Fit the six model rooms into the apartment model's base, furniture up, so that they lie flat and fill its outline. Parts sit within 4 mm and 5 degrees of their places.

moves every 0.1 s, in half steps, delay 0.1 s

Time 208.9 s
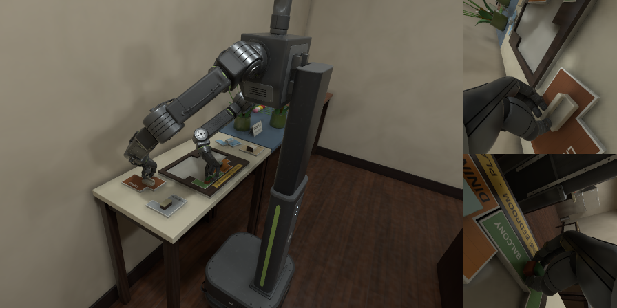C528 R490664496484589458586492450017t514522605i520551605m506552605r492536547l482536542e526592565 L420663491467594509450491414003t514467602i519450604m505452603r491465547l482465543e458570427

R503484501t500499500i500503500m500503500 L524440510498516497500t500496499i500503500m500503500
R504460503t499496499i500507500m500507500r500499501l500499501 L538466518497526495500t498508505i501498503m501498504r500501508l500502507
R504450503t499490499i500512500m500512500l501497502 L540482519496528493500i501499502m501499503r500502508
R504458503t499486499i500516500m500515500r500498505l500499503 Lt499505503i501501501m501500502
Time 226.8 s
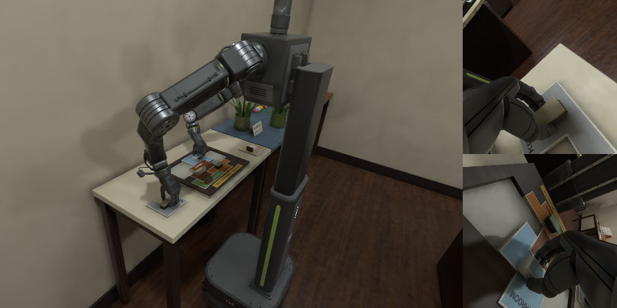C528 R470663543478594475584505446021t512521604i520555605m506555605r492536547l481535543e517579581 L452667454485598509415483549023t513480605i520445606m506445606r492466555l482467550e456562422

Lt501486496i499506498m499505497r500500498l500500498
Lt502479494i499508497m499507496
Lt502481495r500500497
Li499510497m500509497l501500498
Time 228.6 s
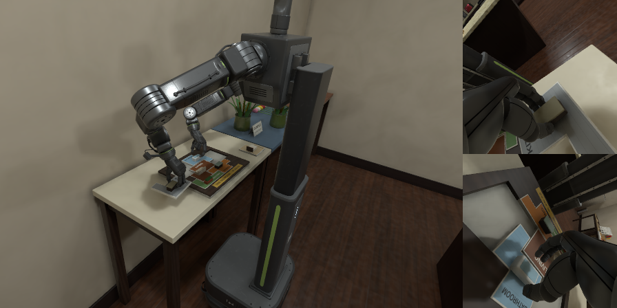C528 R470657544478594475584506446050t512508604i520571605m505571605r492535550l481534545e518577586 L457652467485599506407484532019t513478604i520446605m505446605r491466548l482465543e454557421

R578478546510500501500r500500502l501499503e546466586 L563498646499436494500
R610490565518502504500l501499502e569464599 L564498647500436496500
R639496580526504506500 L564498650501436497500
R661498595533504506500r500500501l500500501 L564496650501436497500
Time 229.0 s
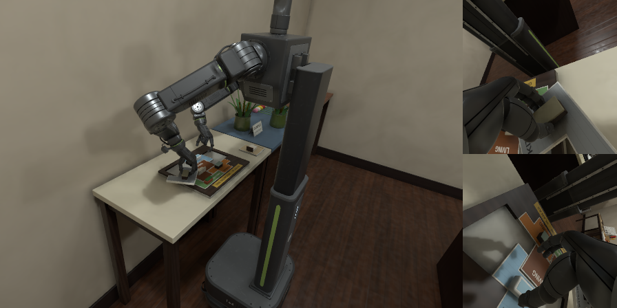C528 R479652550476595480584510447068t512499604i520579605m505579605r492535554l482533548e525571599 L466652489487599500401487499019t513478604i520446605m505446605r492465547l482465543e452564431

R675498604537504505500 L565496649501436497500
R681498607538504499500r500499501 L565498649502436499500
R684500608538504495500l500500501 L563498648500436500500e511550590
R679500606531504490500 L563498648500434500500e519550595
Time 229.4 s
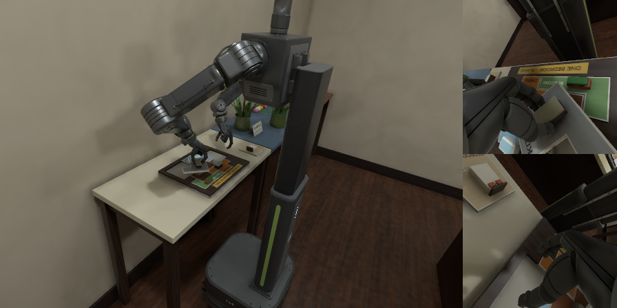C528 R505652566473596499582523448068t512499604i520579605m505579605r492535555l482532549e544564615 L476652513489599495407488465019t513478604i520446605m505446605r492465547l482465543e453572444

R668500603521504484500 L563498648500434500500
R649498593506502483500 L562498647501436502500
R627498580491500484500 L560498640500440504500
R600500563476496490500 L553498624500446504500
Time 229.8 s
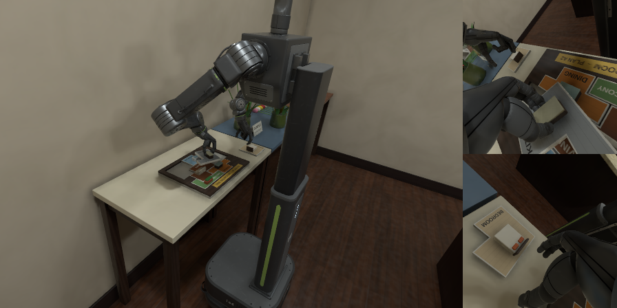C528 R532652583479597512583525449068t512499604i520579605m505579605r492534555l482532550e564557623 L486652536491599490425487435019t513478604i520446605m505446605r492465547l482465543e456581459

R569500546468496495500 L543500602500454504500
R542500529465496499500 L529504573502466503500
R520498516469496501500 L517512543
R506504506476498502500 L509518520501490502500
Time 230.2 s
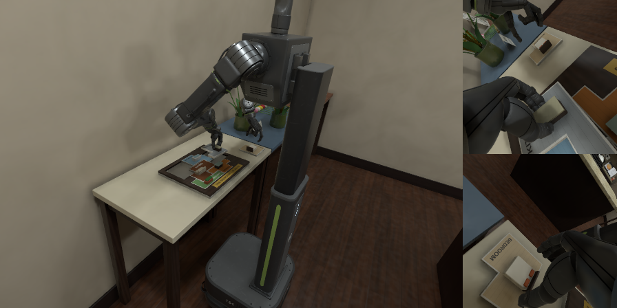C528 R546652592483598497584513448068t512499604i520579605m505579605r492534555l482532550e576552625 L493652554493599487446485417019t513478604i520446605m505446605r492465547l482465543e464587472

R501516502 L504522507
R501526497 L503520501
R501532497 L502516499
R501528497 L501510497
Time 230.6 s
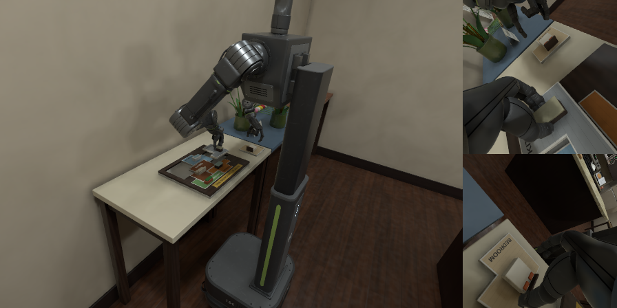C528 R547654593482597487585509448068t512499604i520579605m505579605r492534555l482532550e577552624 L495655557493599487449485415019t513478604i520446605m505446605r492465547l482465543e467588475

hold
R501506497500500500500
R501500497
hold
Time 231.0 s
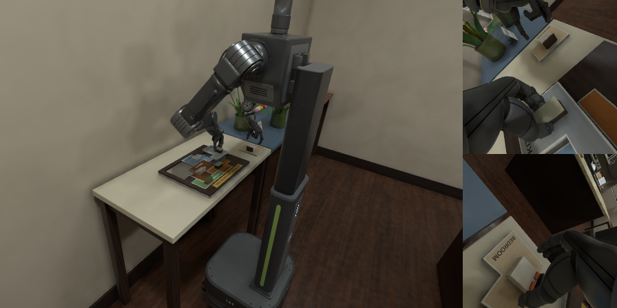C528 R547658592482597486585508448068t512499604i520579605m505579605r492534555l482532550e575555624 L495657557493599487449485415019t513478604i520446605m505446605r492465547l482465543e467589475

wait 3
R500498496
R497498495 L500498496
hold
hold
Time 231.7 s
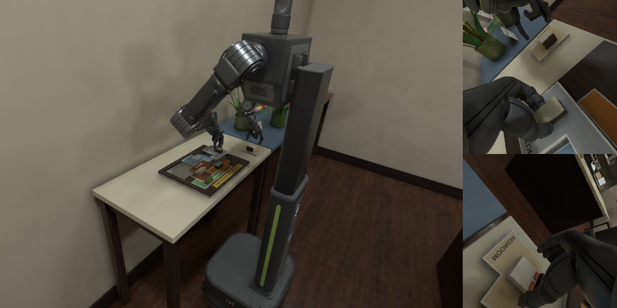C528 R546658592482597486585508448068t512499604i520579605m505579605r492534555l482532550e575555624 L495657557493599487449485415019t513478604i520446605m505446605r492465547l482465543e467589475

hold
hold
R503510496t501506500i500495500m500495500 L498502497503500498500
R503522494 L498506497507500496500
R503536494t500506500i500495500m500495500 L495512496509500495500
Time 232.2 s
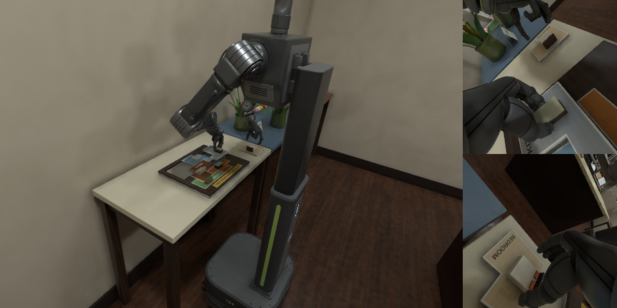C528 R546658592482597486585508448063t512502604i520577605m505577605r492534555l482532550e575555624 L494657557493599488449486415019t513478604i520446605m505446605r492465547l482465543e467589475

R503542496t500506500i500495500m500495500 L496514493507500496500
R501540497503500501500t500506500i500495500m500495500 L497516495505500497500
R501532497t500505500i500495500m500495500 L500518496
R501520497t500505500i500495500m500495500 L501518497
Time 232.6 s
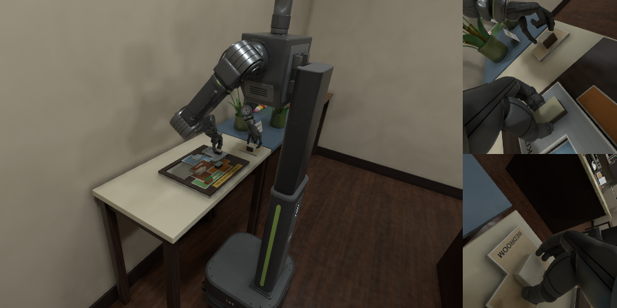C528 R546665592482597486585508448050t513509604i520571605m505571605r492534555l482532550e572559622 L494659556495599491449490415019t513478604i520446605m505446605r492465547l482465543e467589473

Rt500505500i500495500m500495500 L502516499
R501504497i500495500m500495500 L501516497
Rt500504500i500495500m500495500 L501514497
Rt500501500i500499500m500499500 L501514497
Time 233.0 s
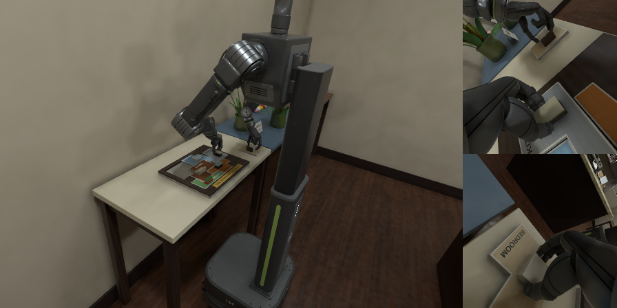C528 R547667592482597487585509448040t513513604i520566605m505566605r492534555l482532550e571561621 L494662557495600492449490415019t513478604i520446605m505446605r492465547l482465543e468590473

Rt500508499i500497499m500497499l500501499
Rt501515498i499494499m500495498r500500498l501500498 L501504497
Rt501519497i499492499m500492498
Rt501517497r500500497l501500498 L501500497
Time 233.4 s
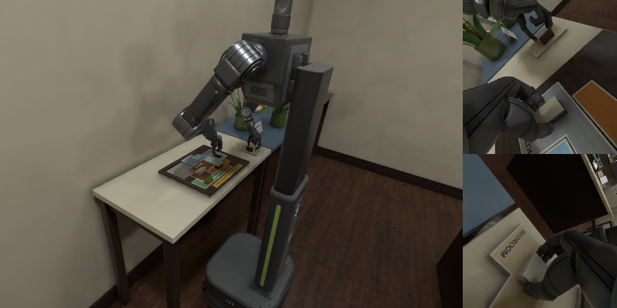C528 R546667592482597487585509448038t513514604i520565605m505565605r492534554l482533549e571561621 L494664557495600491449490415019t513478604i520446605m505446605r492465547l482465543e469591474

Rt501518496i499490499m500490498l501500498
Rr500500498
Rm500491498r500500498l500500498
Rr500500498l500500498 Lt501491498i499505499m500504499
Lt501500500i500501500m500501500
Rr500500498l500501498 L501498497t500501500i500499500m500499500
Lt500501500i500498500m500498500
L501494497t500501500i500498500m500498500
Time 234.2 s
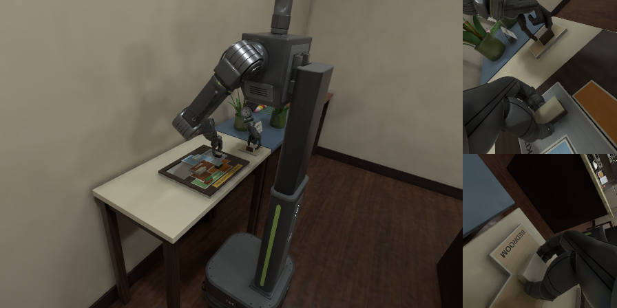C528 R546667592482597487585509448037t513514604i520564605m505564605r492533549l483533544e571561621 L494664557495600491449490415023t513480605i520445605m506445605r492465547l482465543e469591474

Rr499501499l500501499 L501490497t500502500i500497500m500497500
L501470497t500508500i500491500m500491500r500501503l500500502
L501440497t500513500i500486500m500486500l500501503
L490410490501500502500t500515500i500483500m500483500r500502504l501502503
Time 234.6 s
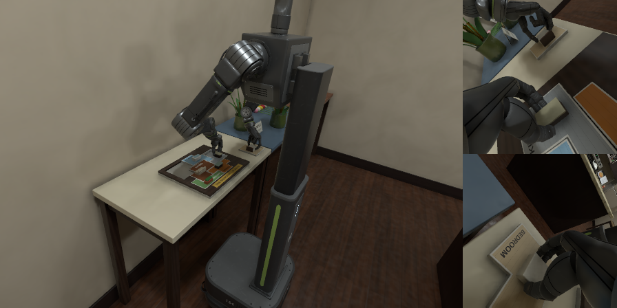C528 R546667592482597487585509448037t513515604i520564605m505564605r491534548l482534543e571561621 L494661556495600492449490415033t513484605i520439606m506439606r492466549l482466544e469590473

Rr500501499l500501500 L474388473505500504500r500500505l500501504
L448380449507500508500r500500504e436450431
L421382420510500510500l500500503
L397400397511500512500r500500502
